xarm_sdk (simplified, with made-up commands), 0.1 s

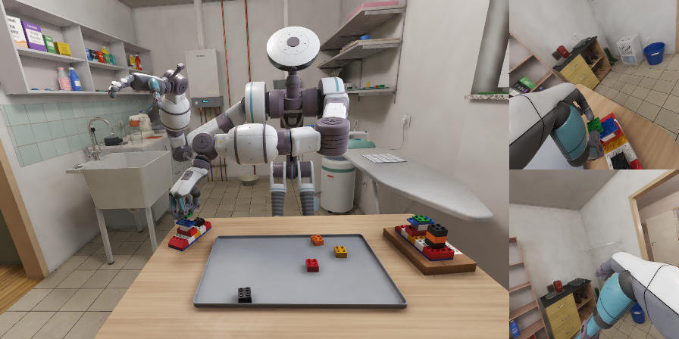R 567 -548 495, 82 20 -54, 45 -80 39, 119, tips 21 -14 152, 30 130 154, 6 130 155. L 670 -385 96, 2 1 -100, -94 35 -2, 13, tips 24 -34 134, 26 -79 136, 9 -56 79. Camera 1380 -53 482, -95 -12 -29, -11 99 -5
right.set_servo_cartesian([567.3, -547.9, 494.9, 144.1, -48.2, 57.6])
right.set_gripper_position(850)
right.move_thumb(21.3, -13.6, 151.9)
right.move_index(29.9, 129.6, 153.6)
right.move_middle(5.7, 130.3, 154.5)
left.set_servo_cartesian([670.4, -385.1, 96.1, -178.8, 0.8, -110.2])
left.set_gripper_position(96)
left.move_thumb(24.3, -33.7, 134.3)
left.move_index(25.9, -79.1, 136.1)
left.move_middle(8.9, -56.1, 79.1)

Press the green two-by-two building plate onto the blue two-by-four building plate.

right.set_servo_cartesian([567.4, -547.5, 494.9, 144.0, -48.3, 57.7])
right.move_thumb(21.2, -13.5, 151.9)
left.set_servo_cartesian([668.1, -393.3, 91.0, -178.5, 0.7, -110.2])
left.set_gripper_position(0)
left.move_thumb(26.2, -53.3, 124.8)
left.move_index(29.4, -60.1, 126.1)
left.move_middle(8.9, -56.1, 79.0)
